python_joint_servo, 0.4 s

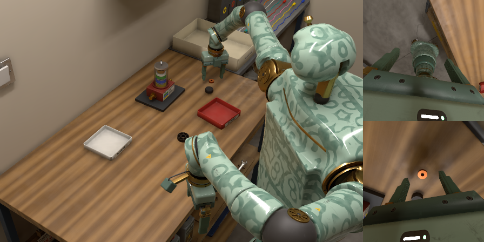R joints 26 107 -93 65 -35 51 0, 94 -760 32, 1 1 -100, -100 -3 -1, 71. L joints 123 31 -106 115 138 -94 108, 399 101 237, 0 0 -100, 0 -100 0, 110. Torso joints 335. Base. Camera 628 762 1118, -20 -74 -64, -97 22 4
right.servo_j([0.447, 1.859, -1.628, 1.139, -0.617, 0.885, 0.006])
right.gripper.move(0.071)
left.servo_j([2.151, 0.532, -1.856, 2.015, 2.406, -1.642, 1.885])
left.gripper.move(0.110)
torso.move(0.335)
base.move(0.000, 0.000, 0.000)

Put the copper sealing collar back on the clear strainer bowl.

right.servo_j([0.453, 1.806, -1.650, 1.097, -0.596, 0.867, -0.008])
right.gripper.move(0.033)
